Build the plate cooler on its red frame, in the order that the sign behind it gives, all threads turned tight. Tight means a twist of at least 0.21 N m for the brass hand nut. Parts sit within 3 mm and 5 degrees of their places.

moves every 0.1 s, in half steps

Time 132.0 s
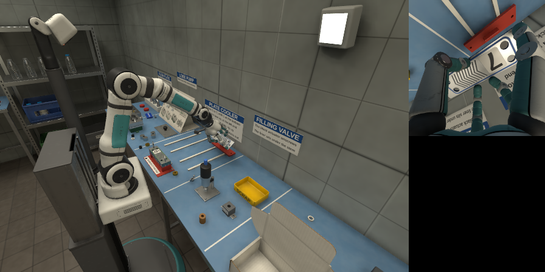C531 R522653506546581537567441545050t500468646i589471645m518528646r482528646l410471645e425550428

hold
hold
R480498496500500503500
R456498493499500507500
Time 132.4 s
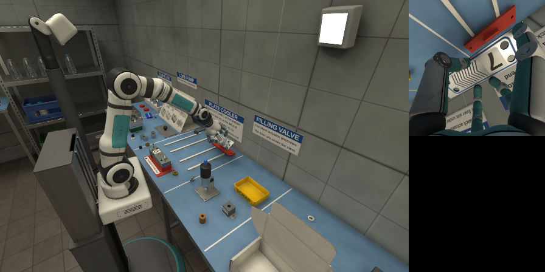C531 R521653506545581537568442545050t500468646i589471645m518528646r482528646l410471645e425549427

R423496492497498513500
R400496491494498516500
R389498492490498521500
R386500492488498524500
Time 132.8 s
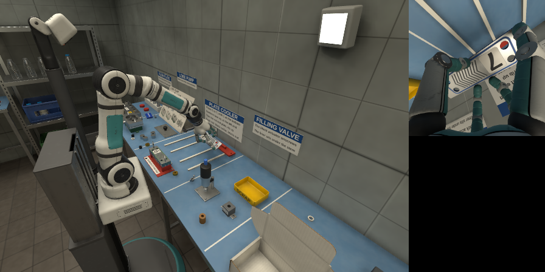C531 R501653505536587534573451548050t500468646i589471645m518528646r482528646l410471645e416547422

R386500492486498525500
R384500490485500527500
R386502492484500525500
R386502492482500524500
